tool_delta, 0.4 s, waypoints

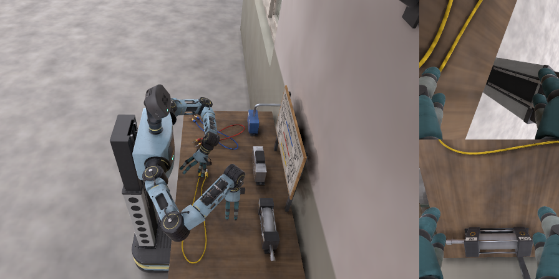R 112 1224 774, 0 100 0, 1 0 100, 112, tips 19 -66 131, 19 66 131, -19 66 131, -19 -66 131. L -79 1379 1084, -48 79 -38, -72 -60 -34, 112, tips 19 66 131, 19 -66 131, -19 -66 131, -19 66 131. Base. Camera 2342, 1 72 69, 100 -1 0

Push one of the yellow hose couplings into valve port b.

R500500500500500500500t500500500i500500500r500500500 L500423487557473548500i500500500m500500500 B500500500
